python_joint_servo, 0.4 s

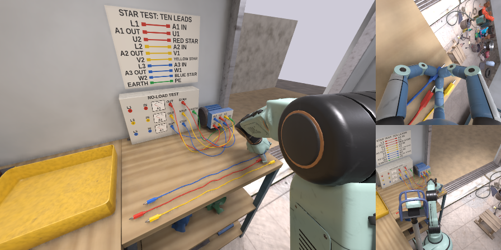R joints 31 6 107 -40 44 151, 378 -365 858, -3 -62 -79, -89 -35 30, 7, tips 0 -12 133, 7 4 131, -11 9 133. Torso joints 40. Base. Head -24 30. Camera 100 174 1307, 79 -35 -51, -41 -91 0
arm.servo_j([0.543, 0.100, 1.875, -0.701, 0.762, 2.634])
arm.gripper.move(0.007)
arm.move_thumb(0.000, -0.012, 0.133)
arm.move_index(0.007, 0.004, 0.131)
arm.move_middle(-0.011, 0.009, 0.133)
torso.move(0.040)
base.move(0.000, 0.000, 0.000)
head.move(-0.420, 0.532)

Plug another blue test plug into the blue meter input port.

arm.servo_j([0.538, 0.054, 1.839, -0.656, 0.830, 2.568])
arm.gripper.move(0.000)
arm.move_thumb(0.000, -0.008, 0.131)
arm.move_index(0.007, 0.003, 0.131)
arm.move_middle(-0.007, 0.004, 0.130)
head.move(-0.419, 0.532)
